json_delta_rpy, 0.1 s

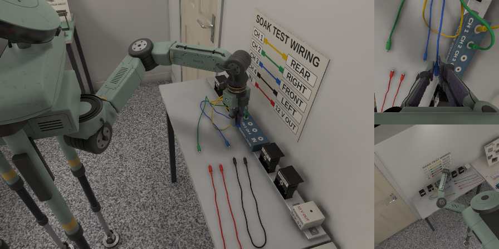R 745 28 107, 9 0 -100, 96 28 8, 10. Base. Camera 375 -657 756, 19 73 -66, 97 -26 -1

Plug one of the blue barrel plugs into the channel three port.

{"arm": {"position": {"x": 2.2, "y": 1.7, "z": 9.5}, "rotation": {"roll": 1.7, "pitch": -4.0, "yaw": -6.9}, "grip": 0.00}}
